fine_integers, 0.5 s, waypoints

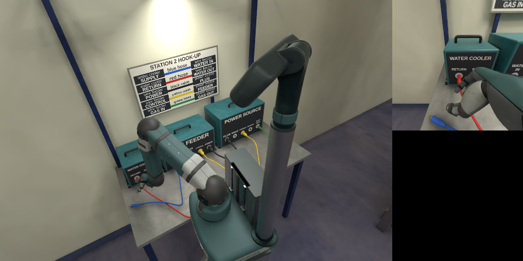R 372 -438 982, 64 -7 -77, -19 -98 -6, 18, tips 15 23 124, 15 70 126, 6 43 74. Base. Camera 223 477 1977, -21 -78 -59, -94 33 -10
37186,-43812,98167,29330,-3114,10674,1821,1531,2345,12411,1543,7016,12565,610,4315,7381,0,0,0

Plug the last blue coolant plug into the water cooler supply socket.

36968,-43889,98222,29326,-3111,10717,1851,1545,2341,12414,1533,6976,12563,575,4349,7364,2738,64,504
